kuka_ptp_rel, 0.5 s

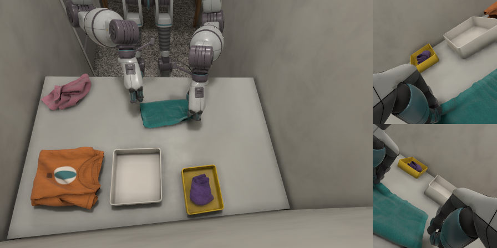R joints 16 16 -26 124 -5 -81 30, 570 -84 86, 13 1 -99, 99 0 13, 0, tips 19 52 151, 31 65 155, 6 64 155. L joints 23 15 -19 110 5 -79 23, 651 136 53, 3 -1 -100, -100 0 -3, 0, tips 18 -48 154, 28 -57 153, 5 -62 155. Torso joints 550. Base. Camera 1035 -42 822, -40 18 -90, 14 98 13

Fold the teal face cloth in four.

L: PTP_REL {A1 1.22, A2 -0.50, A3 -0.15, A4 -3.93, A5 0.63, A6 1.22, A7 -0.58}
